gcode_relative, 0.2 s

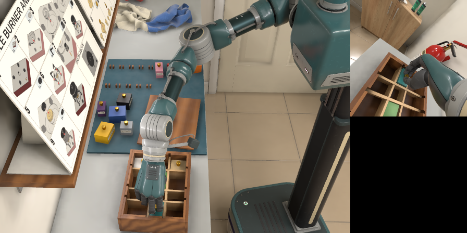R 580 255 77, 5 5 -100, 27 96 6, 5, tips 15 36 124, 23 55 125, 6 56 126, -9 40 61, -20 37 57. Base. Camera 647 893 1043, -13 -70 -70, -98 19 0

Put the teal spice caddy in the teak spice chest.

G91 G1 X-0.1 Y-0.1 Z-4.6 A0.0 B0.0 C0.0 S0.0
